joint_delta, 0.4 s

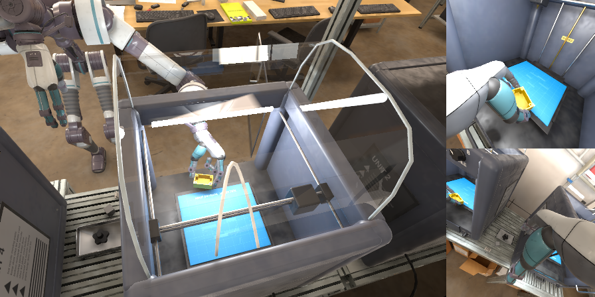R joints 147 20 -82 108 -101 97 -94, 651 112 435, 0 0 -100, 100 0 0, 119, tips 21 -14 152, 30 130 154, 6 130 155. L joints 62 49 -5 102 32 -73 84, 855 505 202, 58 -39 -72, -54 -84 2, 41, tips 21 -17 153, 22 -100 155, 9 -56 79. Torso joints 345. Camera 1311 372 1023, -56 23 -80, 26 96 9

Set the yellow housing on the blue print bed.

R500500500500500500500500 L655426415322399475520485t501485499i502515499m500500500
